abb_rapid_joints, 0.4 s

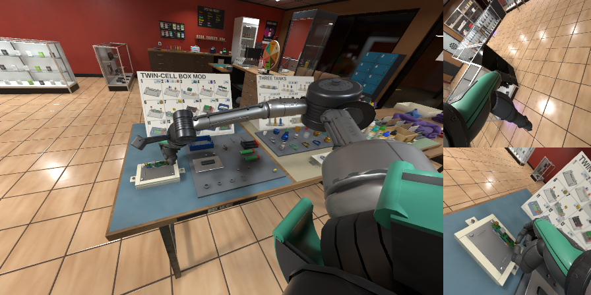R joints 120 58 -120 118 56 -59 75, 535 -196 36, 6 0 -100, 100 -4 6, 0, tips 16 36 106, 19 55 108, 6 44 73, -10 41 65, -22 40 58. L joints 109 68 -61 106 69 -112 58, 477 359 298, 0 0 -100, -85 -53 0, 96, tips 15 12 123, 21 -106 124, 4 -106 125, -13 -107 122, -28 -104 102. Torso joints 233. Base. Head -40 30. Camera 130 -59 400, 59 -56 -59, -64 -76 9
T_ROB_R: MoveAbsJ [120.5,57.8,-119.8,118.0,55.8,-58.7,75.3], vmax, fine, tool0;
T_ROB_R: g_MoveTo 0.0;
T_ROB_R: Set_thumb [16.2,36.4,105.7];
T_ROB_R: Set_index [18.9,55.5,107.9];
T_ROB_R: Set_middle [6.1,44.1,73.0];
T_ROB_R: Set_ring [-10.1,40.8,64.9];
T_ROB_R: Set_little [-21.7,40.1,58.3];
T_ROB_L: MoveAbsJ [109.2,67.7,-60.7,106.1,68.7,-111.5,57.8], vmax, fine, tool0;
T_ROB_L: g_MoveTo 96.0;
T_ROB_L: Set_thumb [15.1,12.0,123.1];
T_ROB_L: Set_index [21.1,-105.7,124.2];
T_ROB_L: Set_middle [4.0,-106.2,125.3];
T_ROB_L: Set_ring [-12.5,-106.9,121.5];
T_ROB_L: Set_little [-28.1,-104.4,102.2];
Set_torso [233.0];
Set_base [0.0,0.0,0.0];
Set_head [-40.3,29.9];

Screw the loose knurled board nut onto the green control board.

T_ROB_R: MoveAbsJ [120.4,57.7,-119.8,118.1,55.7,-58.6,75.5], vmax, fine, tool0;
T_ROB_R: g_MoveTo 4.1;
T_ROB_R: Set_thumb [18.4,33.7,105.6];
T_ROB_R: Set_index [17.9,60.0,107.9];
T_ROB_R: Set_middle [6.1,44.1,73.1];
T_ROB_R: Set_ring [-10.1,40.8,65.0];
T_ROB_R: Set_little [-21.4,40.2,58.4];
T_ROB_L: MoveAbsJ [109.2,67.7,-60.7,106.1,68.7,-111.6,57.8], vmax, fine, tool0;
Set_base [0.1,0.0,0.0];
